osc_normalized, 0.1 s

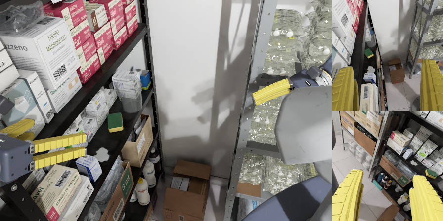R 337 -214 330, 16 88 -45, 97 -6 22, 86. L 429 298 430, 58 -66 -48, -74 -67 1, 110. Camera -19 240 805, 70 -31 -65, -45 -89 -6

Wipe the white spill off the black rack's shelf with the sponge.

[0.019, 0.014, -0.145, 0.027, 0.010, 0.008, -0.53, 0.000, 0.000, 0.000, 0.000, 0.000, 0.000, -1.00]
